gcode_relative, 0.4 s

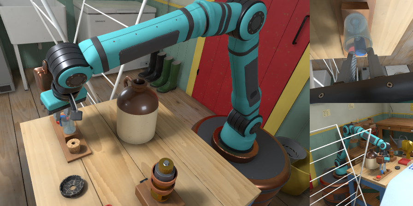R 921 -145 856, 12 -42 -90, 96 29 0, 22. Camera 975 408 1263, -49 -67 -56, -84 54 10

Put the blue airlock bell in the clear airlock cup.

G91 G1 X-0.3 Y6.5 Z46.8 A0.1 B-0.1 C16.1 S19.2
